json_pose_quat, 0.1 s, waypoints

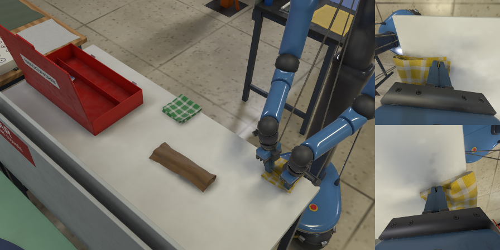R 476 -3 18, -1 23 -97, -98 17 5, 3. L 489 98 17, -12 -8 -99, 98 -14 -11, 5. Base. Camera 1457 400 1305, -52 -46 -72, -68 74 3
{"right": {"position": [0.476, -0.003, 0.018], "rotation": [0.069, -0.637, 0.763, 0.090], "gripper": 0.003}, "left": {"position": [0.489, 0.098, 0.017], "rotation": [0.009, -0.751, -0.656, 0.075], "gripper": 0.005}, "base": [0.000, 0.000, 0.000]}

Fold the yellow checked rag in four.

{"right": {"position": [0.468, -0.003, 0.015], "rotation": [0.068, -0.624, 0.773, 0.089], "gripper": 0.005}, "left": {"position": [0.487, 0.099, 0.014], "rotation": [0.010, -0.757, -0.649, 0.077], "gripper": 0.004}}
